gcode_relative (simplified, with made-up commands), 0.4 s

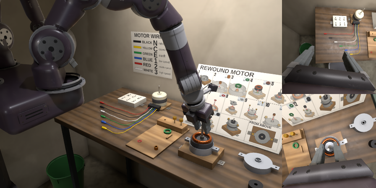R 440 -447 124, 42 -6 -91, -16 -99 -1, 30. L 402 255 293, 48 -11 -87, -22 -98 1, 94. Base. Camera -279 -745 571, 72 58 -37, 61 -79 -5

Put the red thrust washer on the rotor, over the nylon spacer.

T1 G91 G1 X-8.2 Y30.5 Z75.9 A0.0 B2.8 C5.1 S37.2
